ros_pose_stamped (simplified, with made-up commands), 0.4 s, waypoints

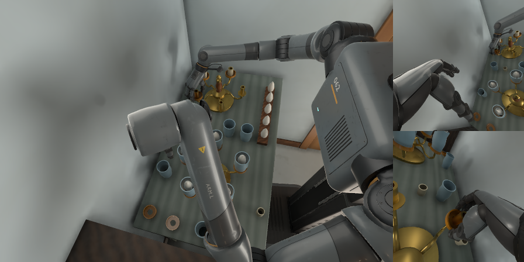R 534 -437 114, -1 1 -100, 69 72 0, 53, tips 17 12 124, 27 81 125, 6 81 124, -14 43 57. L 559 48 524, 0 -1 -100, -62 78 -1, 96, tips 17 13 122, 29 -106 123, 6 -107 125, -13 -40 67. Base. Camera 394 319 1018, 12 -51 -86, -99 -9 -8
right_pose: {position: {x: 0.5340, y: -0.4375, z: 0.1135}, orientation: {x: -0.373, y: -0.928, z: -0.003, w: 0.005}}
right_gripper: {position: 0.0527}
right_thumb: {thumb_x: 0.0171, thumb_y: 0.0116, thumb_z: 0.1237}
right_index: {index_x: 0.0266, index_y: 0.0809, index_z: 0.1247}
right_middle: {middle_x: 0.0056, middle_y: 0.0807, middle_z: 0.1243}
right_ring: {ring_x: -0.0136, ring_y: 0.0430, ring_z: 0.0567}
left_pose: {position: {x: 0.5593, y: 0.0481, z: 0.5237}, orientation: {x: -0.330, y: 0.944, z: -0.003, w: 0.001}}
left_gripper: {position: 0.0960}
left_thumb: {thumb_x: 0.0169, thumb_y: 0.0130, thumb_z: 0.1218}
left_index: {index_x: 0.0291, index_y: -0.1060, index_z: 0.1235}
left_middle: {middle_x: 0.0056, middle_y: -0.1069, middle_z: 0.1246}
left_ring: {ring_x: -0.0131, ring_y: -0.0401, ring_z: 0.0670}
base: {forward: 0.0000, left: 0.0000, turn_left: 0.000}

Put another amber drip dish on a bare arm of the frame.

right_pose: {position: {x: 0.5338, y: -0.4379, z: 0.1413}, orientation: {x: -0.373, y: -0.928, z: -0.003, w: 0.005}}
right_gripper: {position: 0.0592}
right_thumb: {thumb_x: 0.0172, thumb_y: 0.0084, thumb_z: 0.1237}
right_index: {index_x: 0.0268, index_y: 0.0851, index_z: 0.1248}
right_middle: {middle_x: 0.0056, middle_y: 0.0848, middle_z: 0.1244}
right_ring: {ring_x: -0.0135, ring_y: 0.0431, ring_z: 0.0567}
left_pose: {position: {x: 0.5589, y: 0.0480, z: 0.5242}, orientation: {x: -0.326, y: 0.945, z: -0.004, w: 0.003}}
left_thumb: {thumb_x: 0.0169, thumb_y: 0.0127, thumb_z: 0.1220}
left_ring: {ring_x: -0.0129, ring_y: -0.0402, ring_z: 0.0669}
